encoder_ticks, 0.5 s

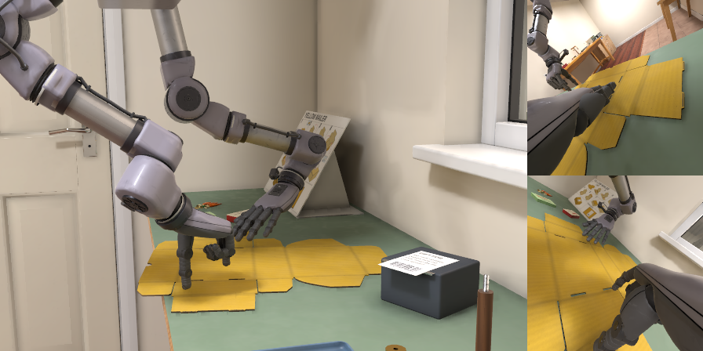R joints -57 -3 114 59 -27 -79, 85 -154 841, 14 11 -98, 86 47 18, 57, tips 15 -4 125, 25 92 126, 5 44 74, -11 40 66, -27 38 60. L joints 4 -8 70 18 -108 -141, 263 151 802, -9 -6 -99, 81 58 -10, 29, tips 55 -104 74, 30 -143 97, 5 -154 102, -20 -145 97, -44 -119 89. Torso joints 724. Base. Camera -66 -1202 1180, 23 96 -16, 97 -24 -1
1394,2013,3341,2720,1746,1150,57,15,-4,125,25,92,126,5,44,74,-11,40,66,-27,38,60,2088,1953,2840,2247,824,441,29,55,-104,74,30,-143,97,5,-154,102,-20,-145,97,-44,-119,89,724,0,0,2048

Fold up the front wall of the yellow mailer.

1336,2008,3343,2972,1695,883,31,15,16,109,24,77,110,5,43,75,-11,40,66,-27,37,60,2089,1953,2840,2247,824,441,29,55,-104,74,30,-143,97,5,-153,103,-20,-144,98,-44,-122,85,724,0,0,2048
